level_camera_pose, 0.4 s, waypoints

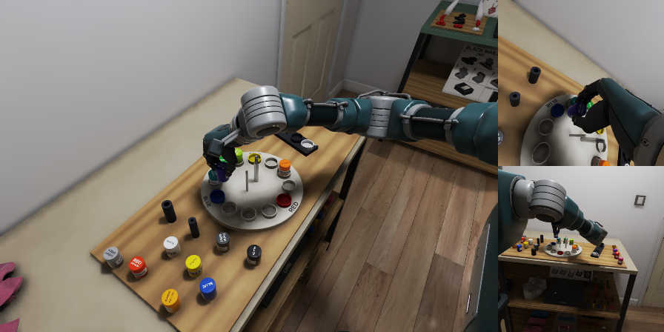R -69 487 484, -1 100 0, -76 -1 66, 22, tips 15 27 124, 23 64 125, 6 65 125, -10 42 56, -22 41 51. Base. Camera 609, -1 71 71, 100 1 0
R483622371499600500424499566022t500500500i500500500m500500500r500500500l500500500 B500500500

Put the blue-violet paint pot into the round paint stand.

R486629358500600500424500565008t503526491i498486496m500487495l501500501
